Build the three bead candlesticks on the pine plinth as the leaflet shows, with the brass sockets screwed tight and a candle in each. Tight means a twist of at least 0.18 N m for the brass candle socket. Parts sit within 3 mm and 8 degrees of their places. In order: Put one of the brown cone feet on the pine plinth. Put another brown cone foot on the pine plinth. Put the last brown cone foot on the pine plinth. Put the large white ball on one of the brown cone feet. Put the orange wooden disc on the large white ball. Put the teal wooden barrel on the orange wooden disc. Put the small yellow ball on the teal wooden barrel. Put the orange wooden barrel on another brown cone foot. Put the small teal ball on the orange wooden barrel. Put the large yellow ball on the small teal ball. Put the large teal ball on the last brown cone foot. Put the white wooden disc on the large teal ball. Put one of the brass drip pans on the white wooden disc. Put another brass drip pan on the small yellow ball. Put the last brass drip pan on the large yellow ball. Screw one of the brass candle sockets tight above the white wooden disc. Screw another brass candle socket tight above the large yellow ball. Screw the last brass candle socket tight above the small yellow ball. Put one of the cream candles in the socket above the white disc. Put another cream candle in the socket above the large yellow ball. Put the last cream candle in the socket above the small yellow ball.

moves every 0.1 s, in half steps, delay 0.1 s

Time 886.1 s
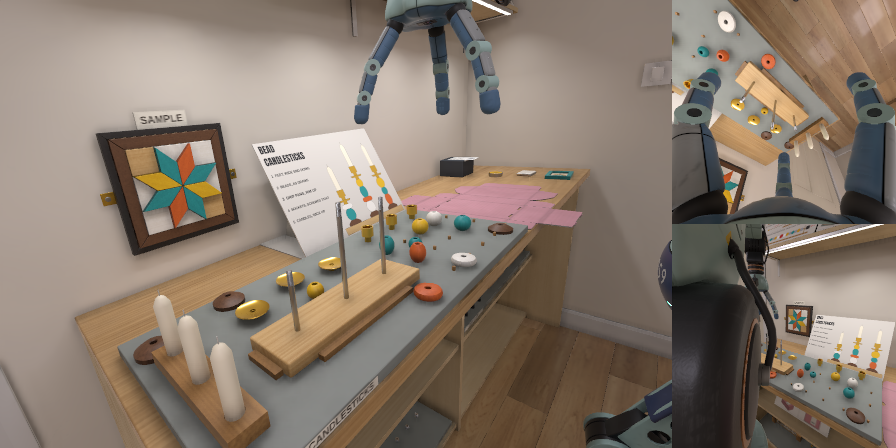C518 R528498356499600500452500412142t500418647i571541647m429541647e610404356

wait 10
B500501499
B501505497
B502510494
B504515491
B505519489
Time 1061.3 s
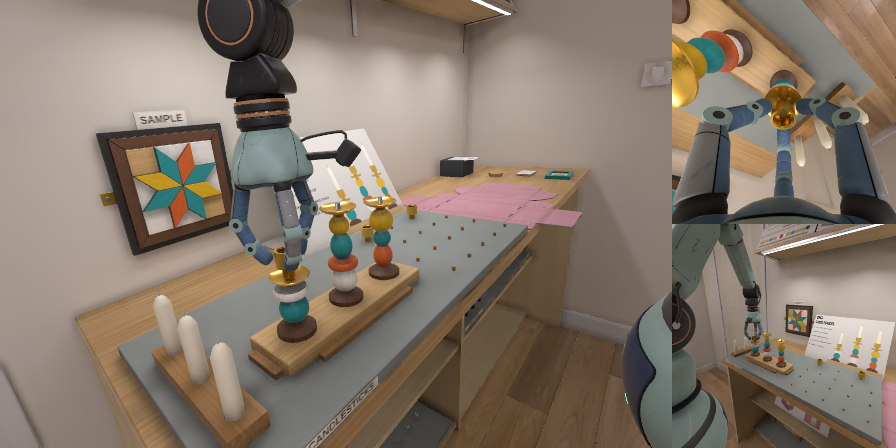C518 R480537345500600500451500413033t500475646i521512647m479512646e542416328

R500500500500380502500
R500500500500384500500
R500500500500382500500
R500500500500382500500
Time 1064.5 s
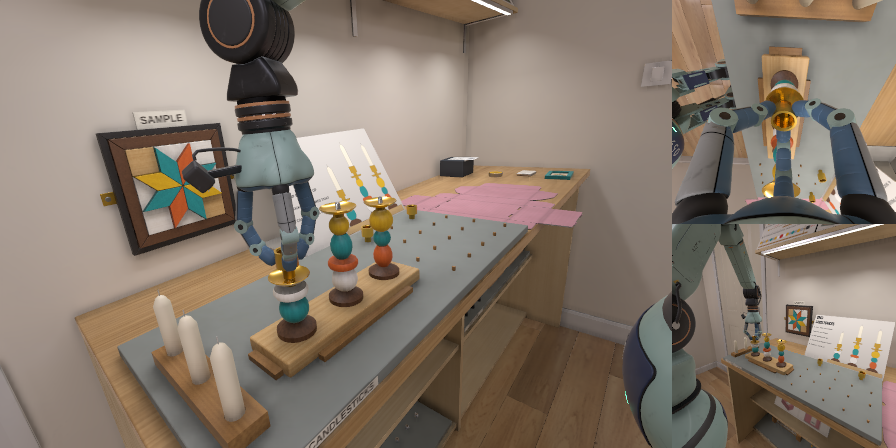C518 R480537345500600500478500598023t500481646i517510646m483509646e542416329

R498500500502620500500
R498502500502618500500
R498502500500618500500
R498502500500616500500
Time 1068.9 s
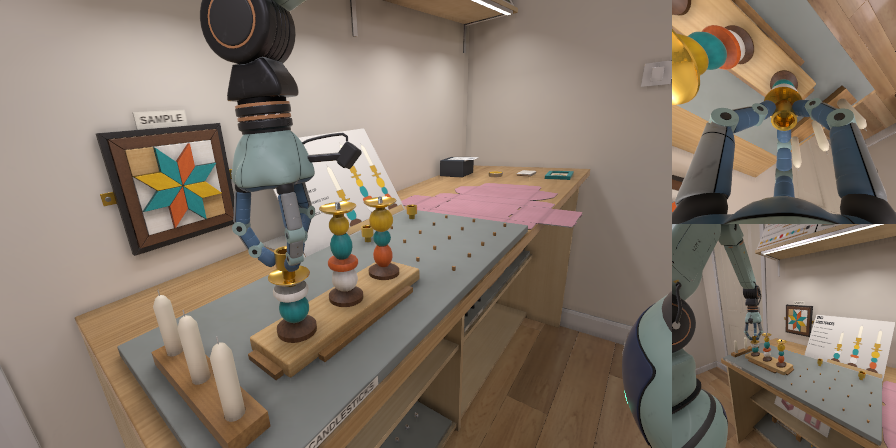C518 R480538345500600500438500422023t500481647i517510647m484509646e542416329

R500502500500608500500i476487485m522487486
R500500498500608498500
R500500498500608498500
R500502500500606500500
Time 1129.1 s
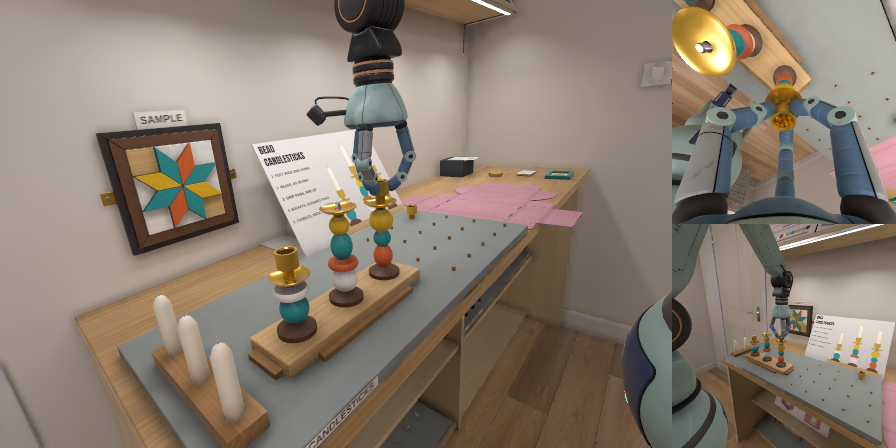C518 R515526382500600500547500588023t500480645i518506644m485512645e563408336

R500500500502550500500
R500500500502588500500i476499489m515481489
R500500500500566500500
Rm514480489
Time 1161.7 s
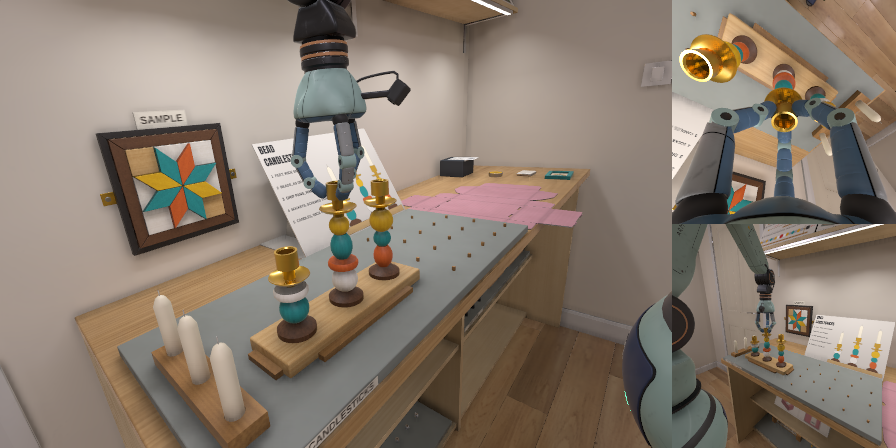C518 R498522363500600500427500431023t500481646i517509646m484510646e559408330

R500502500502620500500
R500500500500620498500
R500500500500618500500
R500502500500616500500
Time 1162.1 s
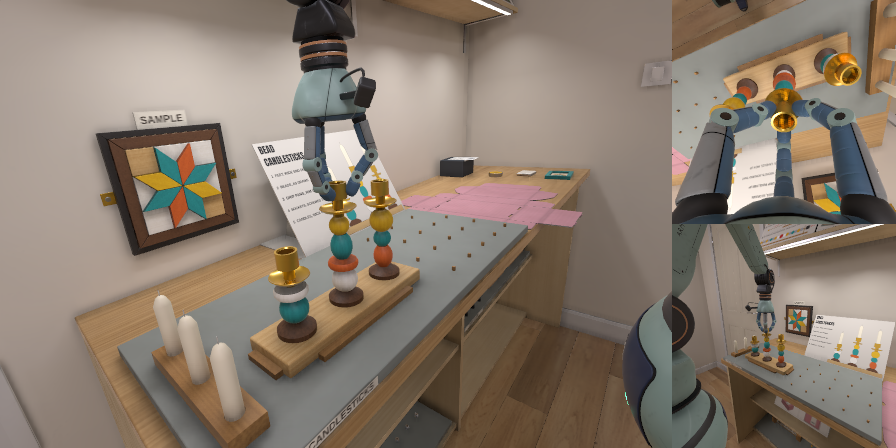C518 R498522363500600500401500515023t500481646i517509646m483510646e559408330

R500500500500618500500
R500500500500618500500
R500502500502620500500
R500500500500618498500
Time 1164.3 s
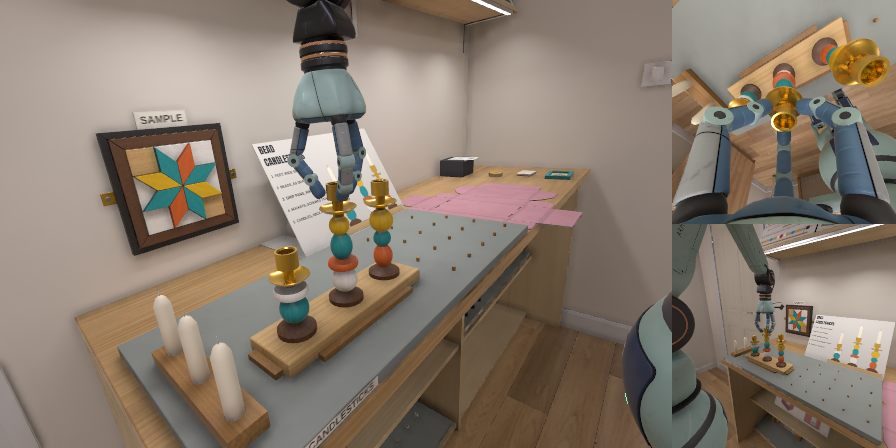C518 R497522363500600500598500479032t500476646i521512646m479512646e559408330

R500498500500452500500
R500498500500412500500
R500500500500392500500
R500500500500390500500
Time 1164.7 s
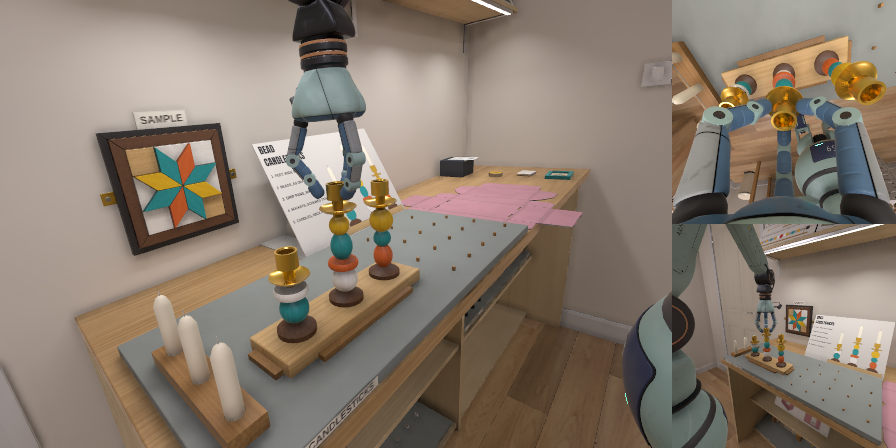C518 R497521363500600500599500513033t500475646i521512646m479513646e559407330

R500500500498390500500
R500500500498388500500
R500500500500388500500
R500500500500388500500
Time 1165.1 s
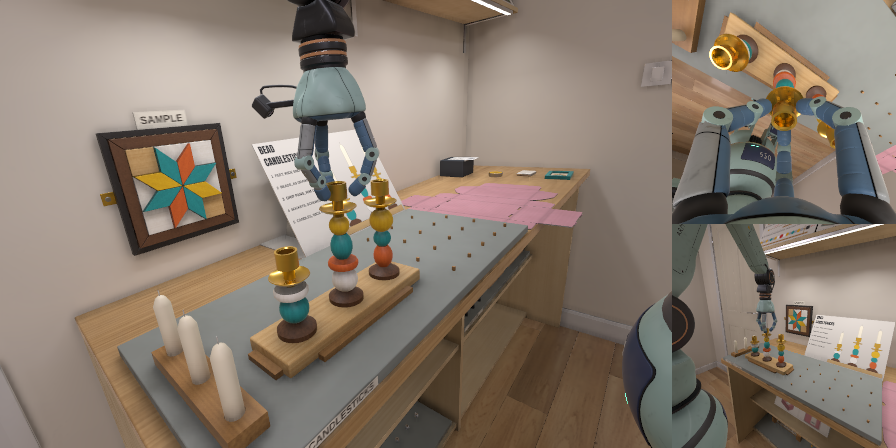C518 R497521363500600500556500583033t500475646i521512646m479513646e559408330

R500500500498388500500
R500500500498388500500
R500500500500390502500
R500500500500390502500
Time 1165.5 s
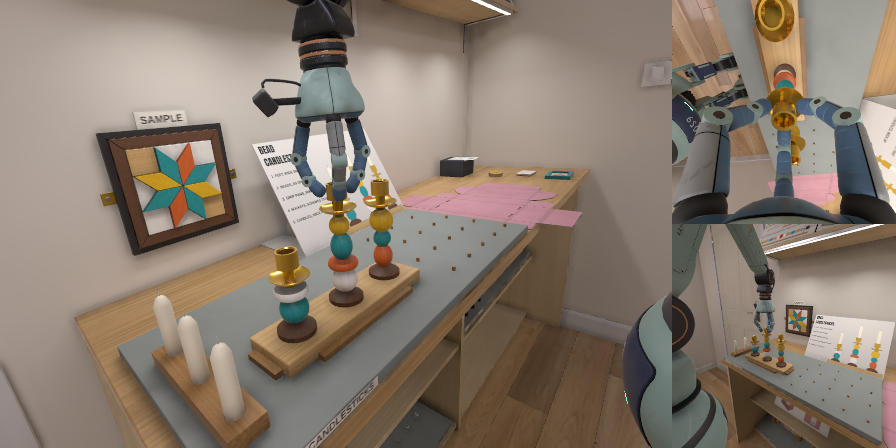C518 R497521363500600500475500597033t500475646i521512646m479513646e559408330

R500500500500386500500
R500500500500388500500
R500500500498390500500
R500500500498390500500
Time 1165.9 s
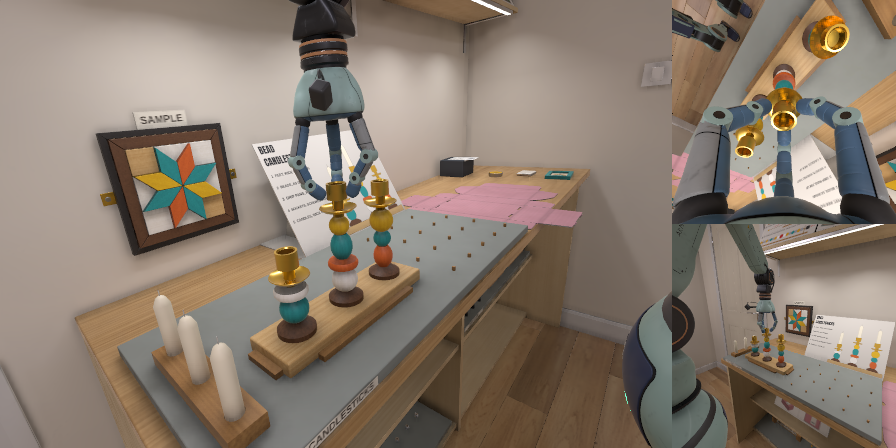C518 R497521363500600500411500545033t500475646i521512646m479513646e559407329

R500502500500388500500
R500500500500390500500
R500500500500390500500
R500500500500388500500
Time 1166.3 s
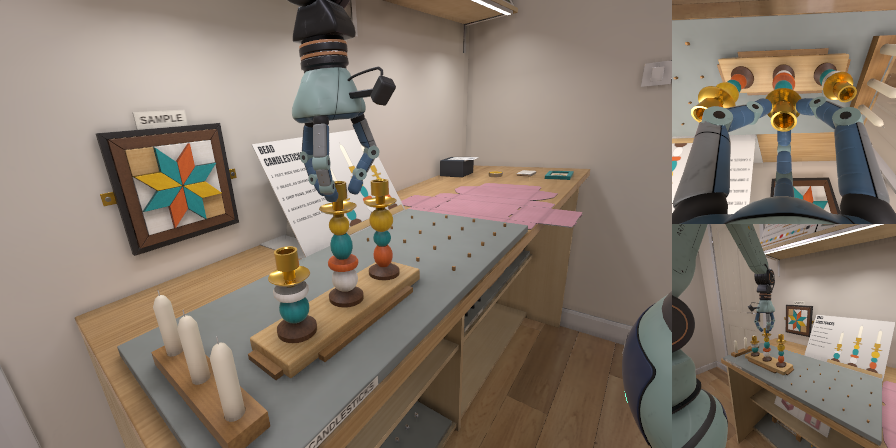C518 R497521363500600500406500465033t500475646i521512646m479513646e559407330

R500500500500388500500
R500500500500396500500t500504500i496498500m503498500
R500502500500434500500
R500502500500478500500t500504500i496498500m503498500
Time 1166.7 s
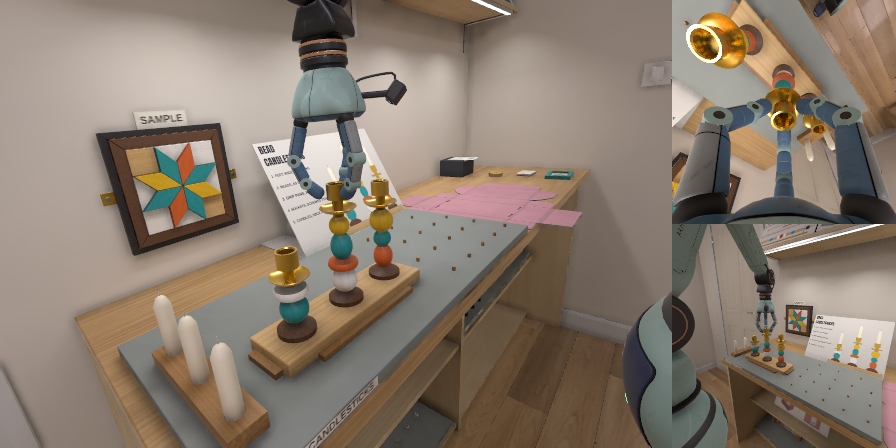C518 R497521363500600500463500407033t500476646i521512646m479512646e559408330

Rt500504500i496498500m504498500
Rt500499500i501500500m503498500
Rt500501500i499499500m500499500
Rt500505498i493496497m506496497
R500500500500508500500t500510496i487493494m511494494
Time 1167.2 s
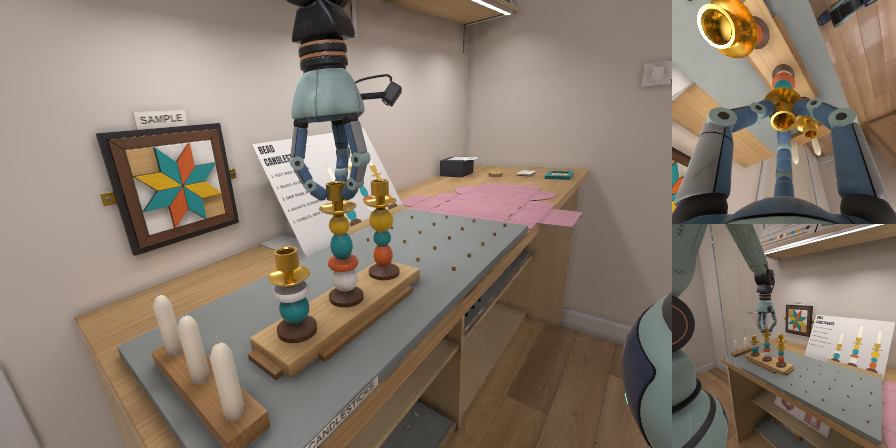C518 R497522363500600500472500404026t500479647i518511647m482510647e559408330

R500500500500544500500t500513494i484491491m515492492
R500502500500586500500m515491492
R500500500500604500500t500513494i483491491m515490492
R500500500500608500500t500515493i481489489m517489490
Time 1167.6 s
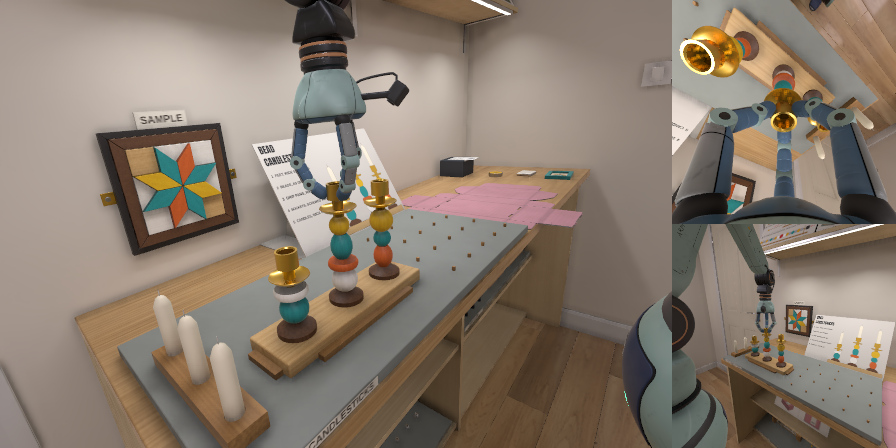C518 R498522363500600500434500425023t500481646i517509646m483510646e559408330

R500502500500606500500t500517492i479488488m520488488
R500500500500606500500i479488487
R500500500500606500500
R500502500500606498500
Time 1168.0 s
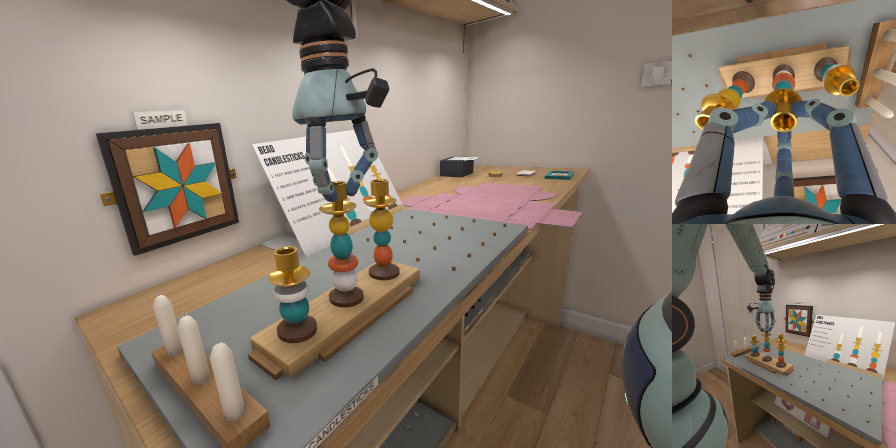C518 R497522363500600500400500495022t500481646i516509646m484510646e559408330

R500500500500608498500
R500500500502608500500
R500500500502606500500
R500500500500606500500
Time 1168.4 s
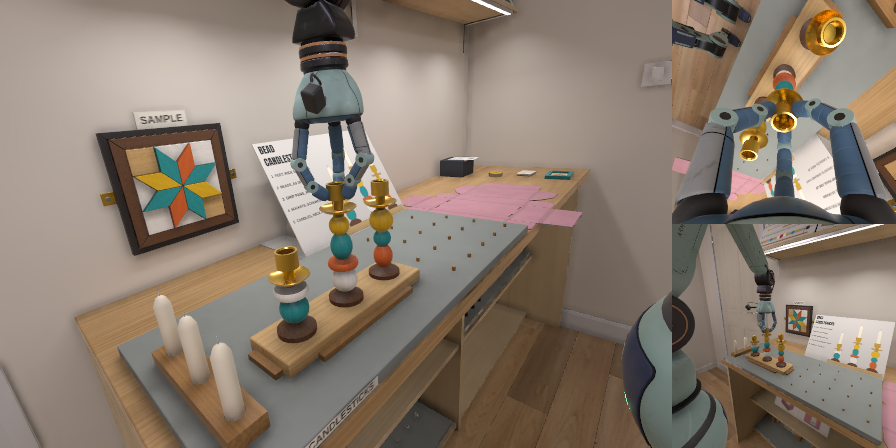C518 R497522363500600500428500569022t500481646i516509646m484510646e559408330

R500502500500608500500
R500500500500606500500
R500500500500606500500
R500502500500608500500i478489487m519486488
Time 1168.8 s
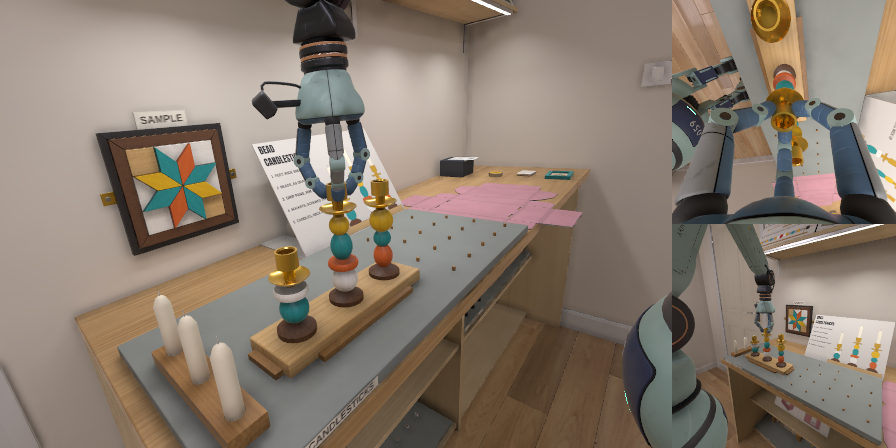C518 R497522363500600500500500600022t500481646i517509646m484511646e559408330

R500500500502608498500
R500500500502608498500
R500502500500608500500
R500500500500600500500i476492487m517484488
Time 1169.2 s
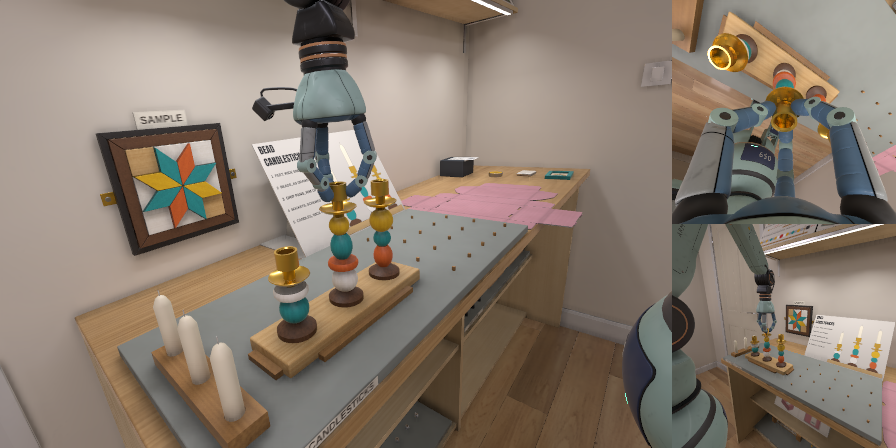C518 R498522363500600500572500569022t500481646i518507646m486512645e559408330

R498500502500564500500m515483489
Rt500517491i474496487m514480488
Ri474499488m513477488
hold
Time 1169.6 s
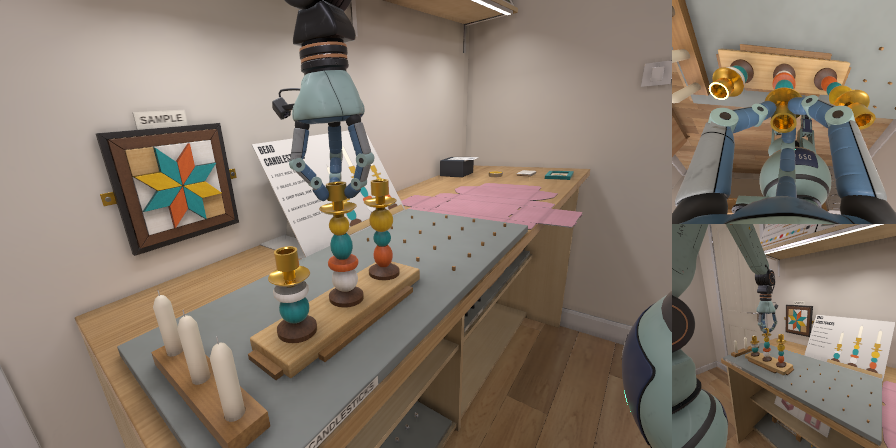C518 R497522363500600500593500538022t500481646i518504645m487515645e559408330

Rt500513494i481496491m513484491
Rt500504498i493500498m504494498
Rt500499500i501500500m499500500
Rt500497500i502502500m497501500
Rt500495500i504503500m495502500
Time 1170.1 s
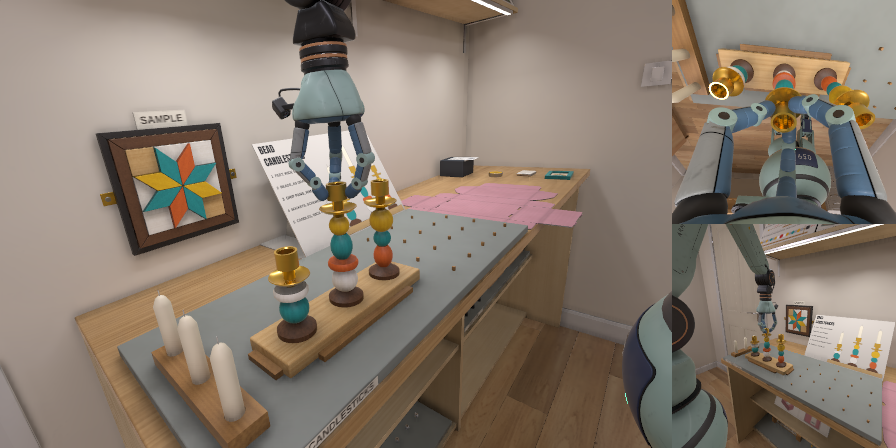C518 R497522363500600500593500538025t500479646i520503646m486516646e559408330

Rt500493500i506508500m491501500
Ri505509501m491499501
Ri502507501m494498501
R500496500m497498501
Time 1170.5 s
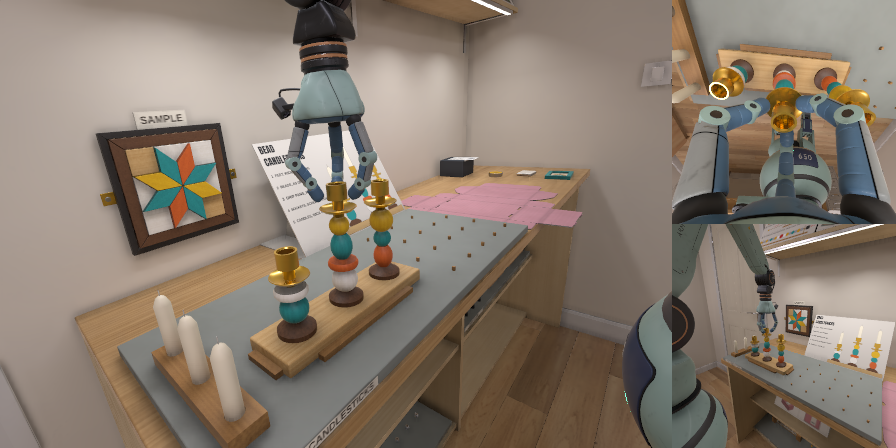C518 R497522363500600500593500537039t500473646i525511646m478516646e559408330

R500476500m499498500
R495458495t500503500i497499500m502497500
R472468475500496500500t500504499i494497498m505496498
R446488456500488500500t500502500i497499500m502498500
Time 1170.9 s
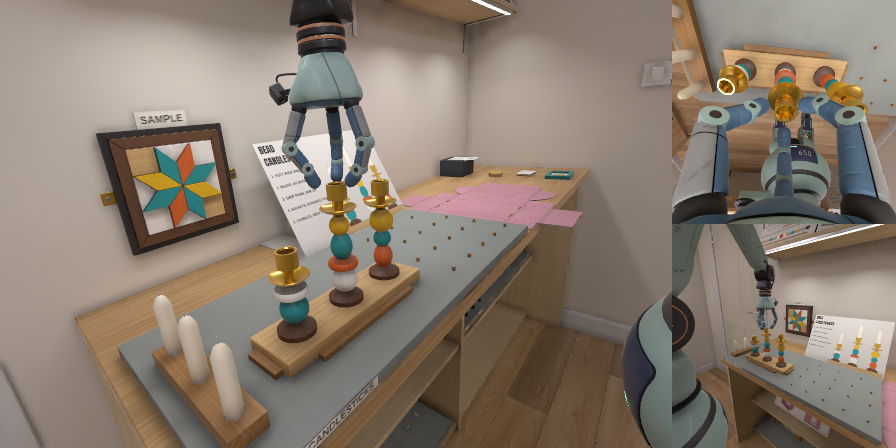C518 R496516362499600500593501538038t500473646i524513646m477514646e561407329

R429514443500480498500t500505499i493496498m507496498
R424532438500476498500t500498501i501501501m499501501
R424540436500472500500t500505499i493497498m507496498
R424540436498472502500t500498501i503502501m497502501
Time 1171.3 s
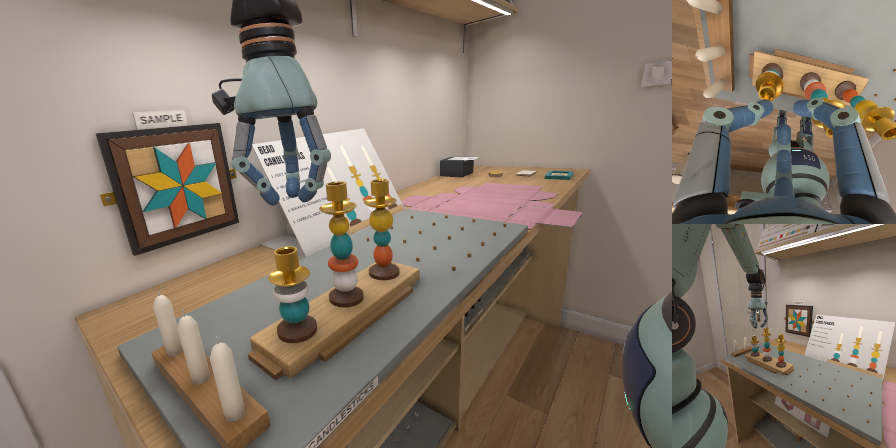C518 R481520350501600500586499551029t500476646i519511646m481511646e552410327

R424542436498472502500
R426544438500472502500
R426546440500474502500
R431548443498476502500
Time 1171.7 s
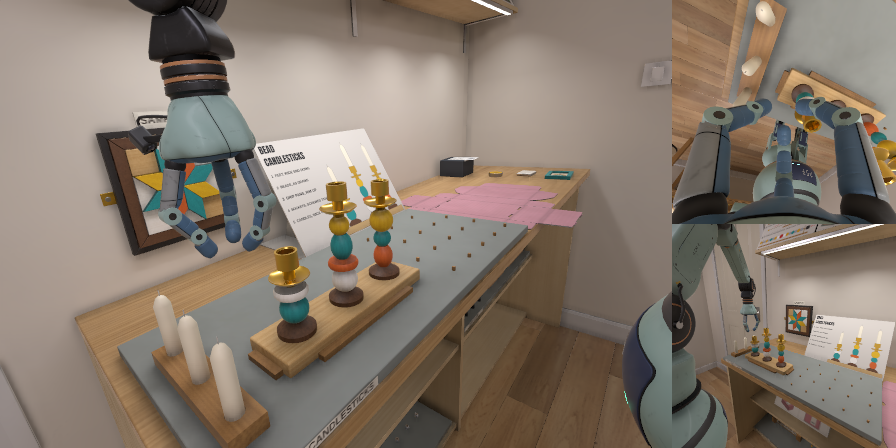C518 R465529335501600501573499568033t500475646i521512646m479512646e538418325

R446544456498484502500
R463538471498492502500
R483522485
hold
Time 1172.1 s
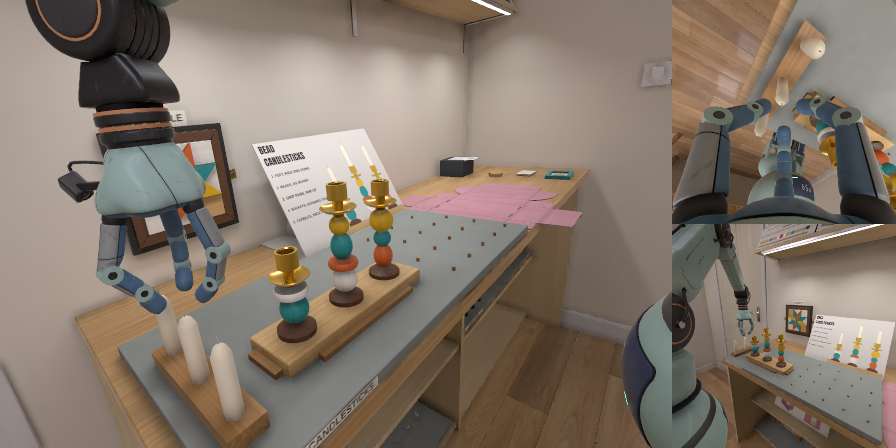C518 R454538327500600500565500576034t500475646i521512646m479512646e527427321

R500500500500500500500
hold
hold
R500516502
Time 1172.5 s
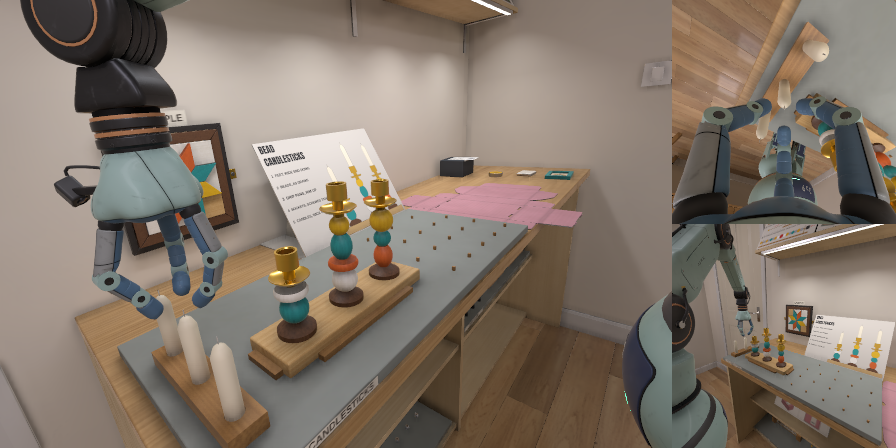C518 R454538326500600500565500576034t500475646i521512646m479513646e526427321

R502532502
R500544500
R500548500
R500548500
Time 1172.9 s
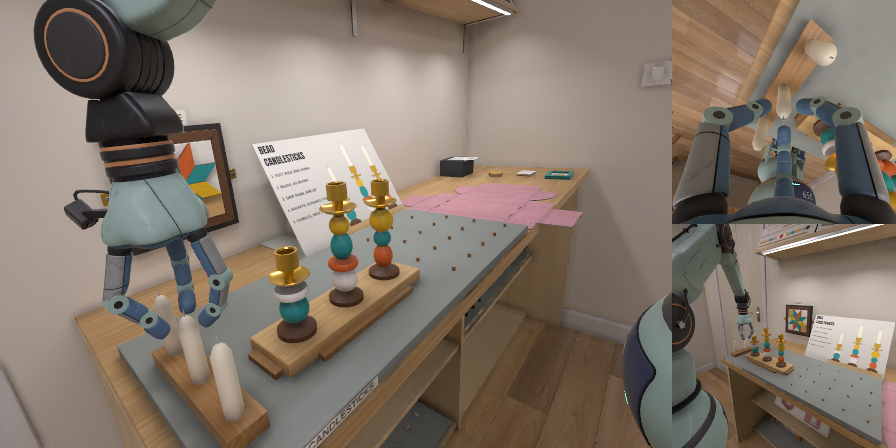C518 R454546327500600500565500576034t500475646i521512646m479513646e524430322

R500548500t500506500i496498500m504497500
R500542500t500503500i499500500m501499500
R500534500t500505498i493496497m507496497
R500518500t500505500i496498500m504498500
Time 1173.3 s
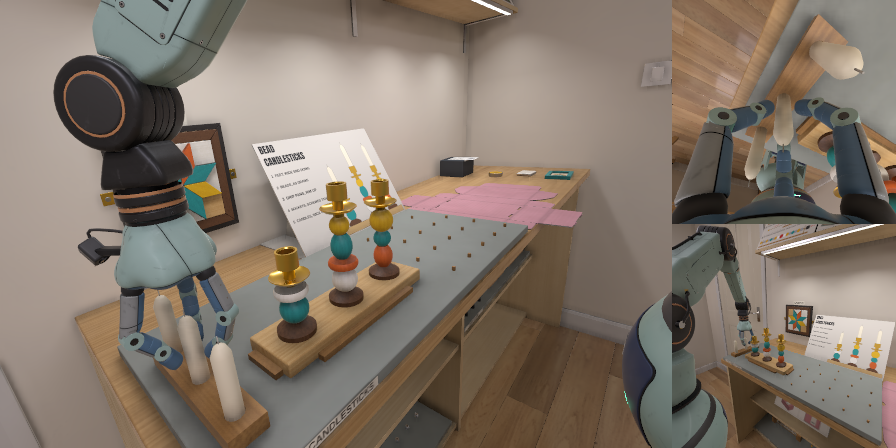C518 R454555327500600500565500576028t500479646i519511646m480511646e520435322

Rt500504501i497498501
hold
Rt500503500i497498501m503498501
Ri496498500m504498500
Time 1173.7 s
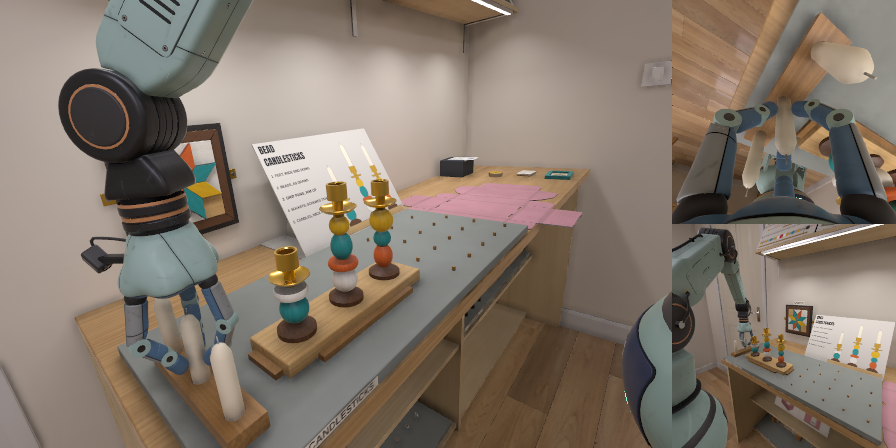C518 R454557327500600500565500576020t500483647i516509647m484509646e519436322

Rt500505498i494496497m505497498
Rt500510496i489493494m511494494
Rt500513494i485491491m515492491
R500494500
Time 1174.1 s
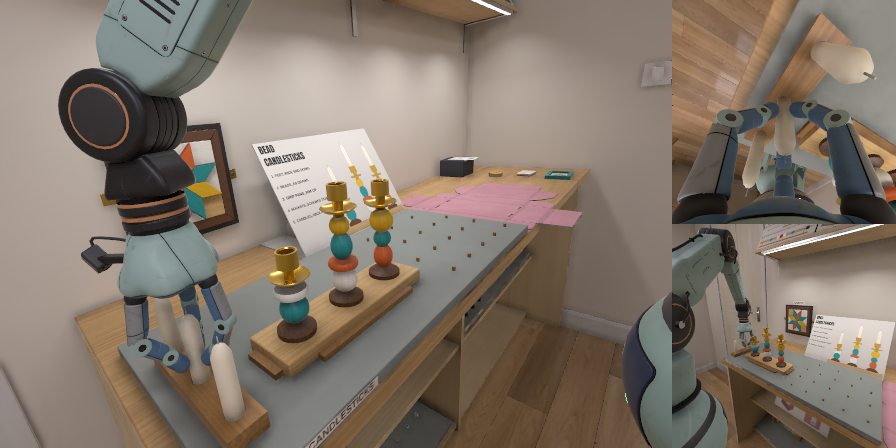C518 R454557327500600500565500576015t500485646i514508646m486508646e519436322

R500488500m513492492
R500482500
R500482500
R500488500
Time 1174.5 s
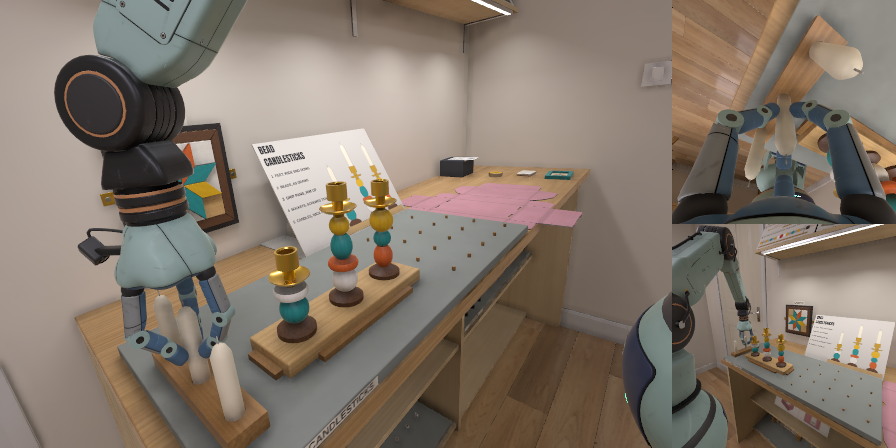C518 R454554327500600500565500576015t500486646i514508646m487508646e520435322

hold
hold
R502472502500492500500
R505446503500478500500
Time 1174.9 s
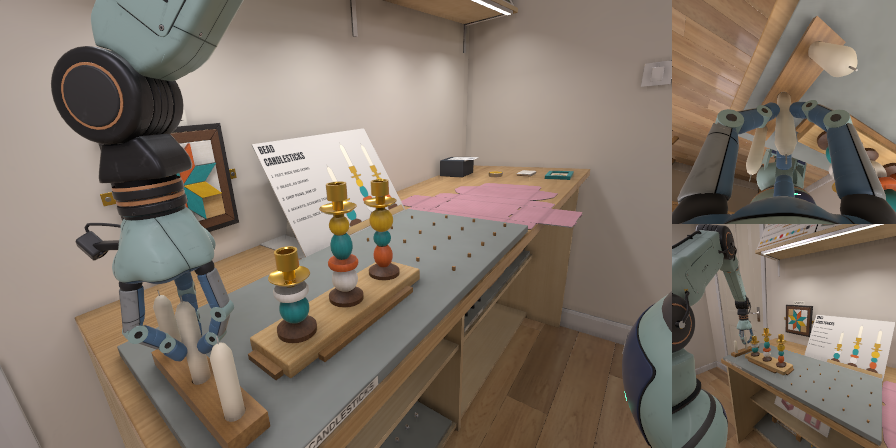C518 R454553327500600500565500576015t500486646i514508646m487508646e520434322

R509436506500446500500
R514442509500414500500
R521448514500400500500
R526454517498398500500
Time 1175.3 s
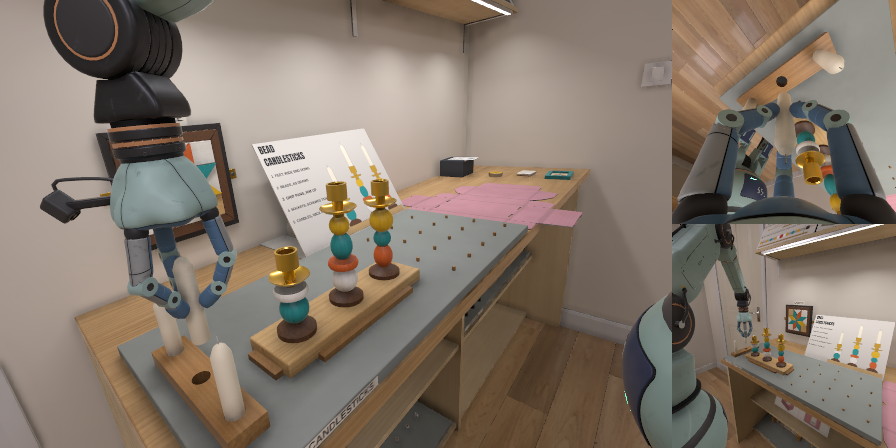C518 R457539328500600500522500598015t500486646i514508646m487508646e526427322

R529458521498398498500
R531460524500398498500
R533462524500398500500
R538464525500394500500
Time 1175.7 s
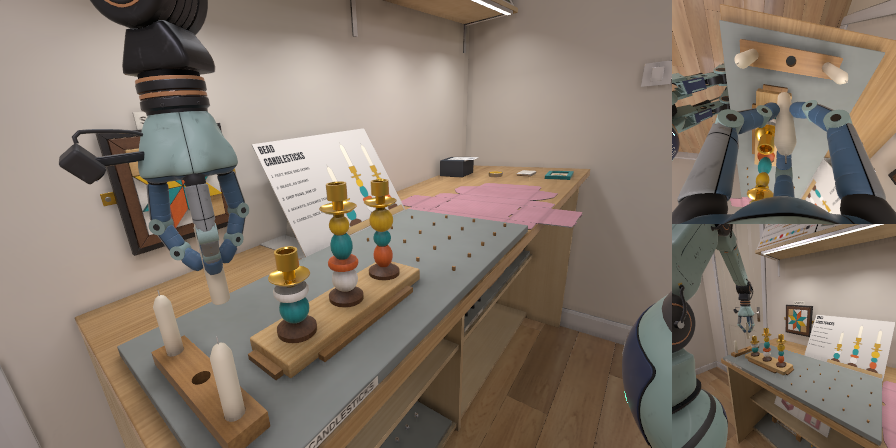C518 R463530333500600500447500585015t500486646i514508646m487508646e534420323

R538468527500396500500
R539470529500396500500
R541472528500398498500
R540474526500402498500
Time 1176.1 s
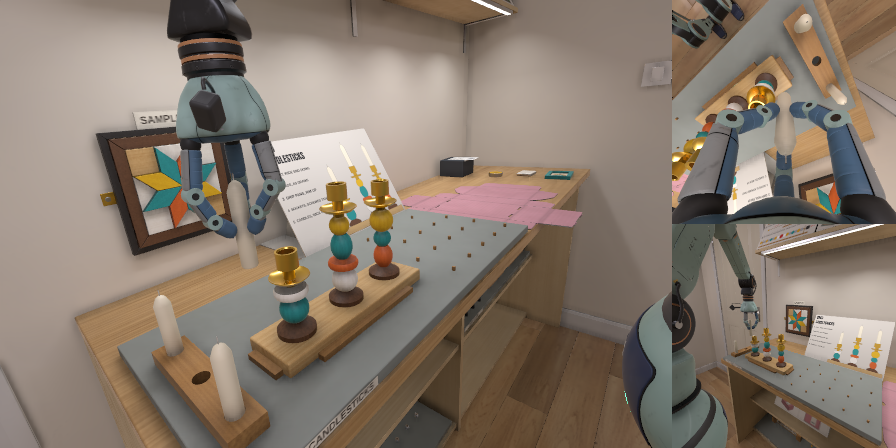C518 R472523339499600500403499522015t500486646i514508646m487508646e543414325

R540482526500424500500
R538492525500448500500
R522498516500474498500
hold
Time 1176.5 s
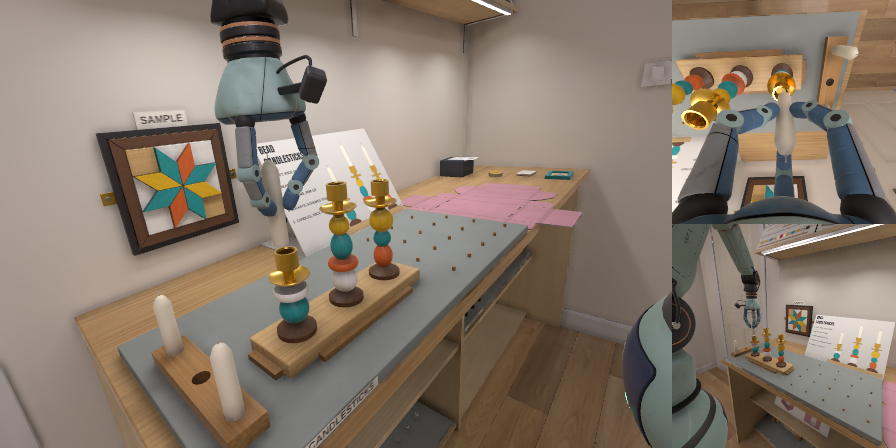C518 R480520345500600500404499473015t500486646i514508646m487508646e550410325

R500500500
hold
hold
R500510500
